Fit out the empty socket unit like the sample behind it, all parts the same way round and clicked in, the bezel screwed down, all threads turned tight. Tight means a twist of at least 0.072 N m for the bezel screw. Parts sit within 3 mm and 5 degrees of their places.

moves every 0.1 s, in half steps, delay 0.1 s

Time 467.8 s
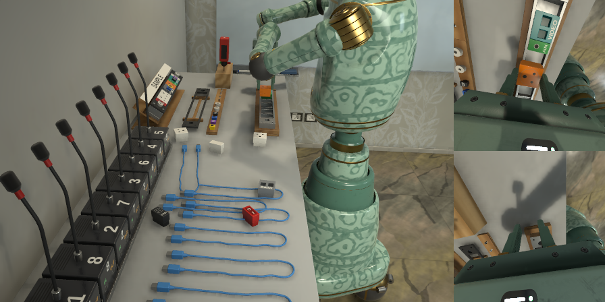C528 R544645723499600500600501491034e611578747 L541648662499600499600501491044e530604591

hold
hold
hold
L502510499
L503518500
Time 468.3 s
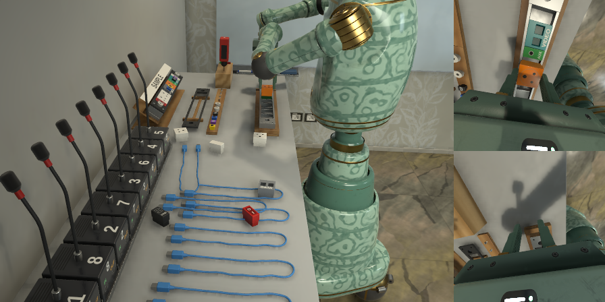C528 R544645723499600500600501491034e611578747 L543649664499600500600501491044e531604593

L500522500502500499500
L500520500
L500516500
L500512500
L501510502
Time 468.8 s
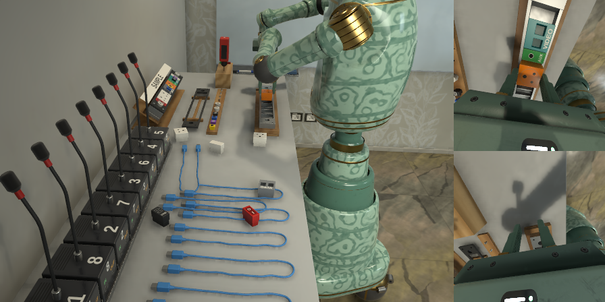C528 R544645723499600500600501491034e611578747 L543654664500600500600500491044e533607592

L500512503
L500518500
L500524500
L499530498
L499534498
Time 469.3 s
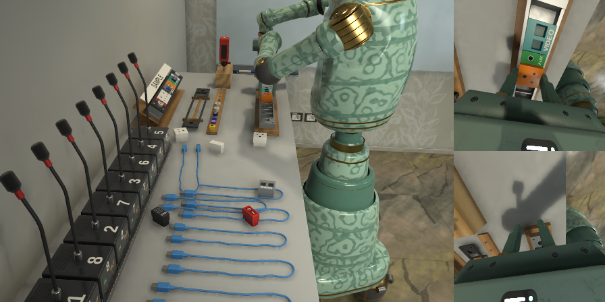C528 R544645722499600500600501491034e611578747 L543657665500600500600500491044e534608592

L500532500
L500526500
L500514500
L499506498
L499502498
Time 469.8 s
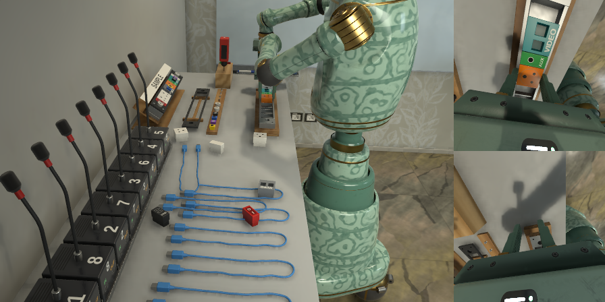C528 R544645722499600500600501491034e611578747 L543659665500600500600500491044e535609592

hold
L500502500
hold
L500502500499500498514
R500498497
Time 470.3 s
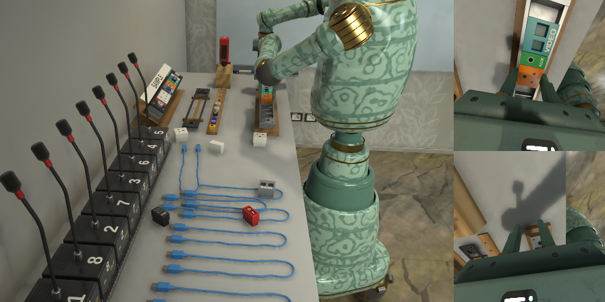C528 R544645723499600500600501491034e611578747 L543659665500600500600500491044e535609592

R498498494
R495498488
R493498485 L500496500
R489496478 L496480498
R485494466 L489460491501496502505
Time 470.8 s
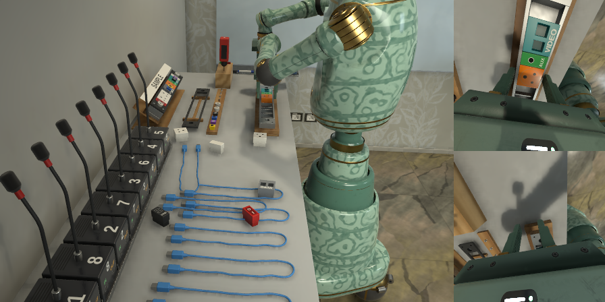C528 R542645720499600500600501491034e610579747 L543659665500600500600500491058e535609592

R472492445 L478454464500474500500e467486467
R461492426 L466458435500450500500
R452494405 L465468415500432500500
R445494394 L470476405500420500500
R443496391 L477482401499414498500
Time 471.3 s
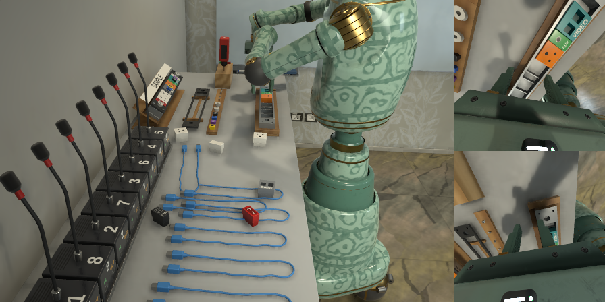C528 R532643701499600500600501491034e595585743 L536649650499600501595500531063e525605581

R444500390 L482486400499414498500
R444502390 L483490399499414498500e472478404
R444504390 L483492399499412498500e480480402
R444506390 L485494398497412500500e486476402
R444508390 L486496397497414500500
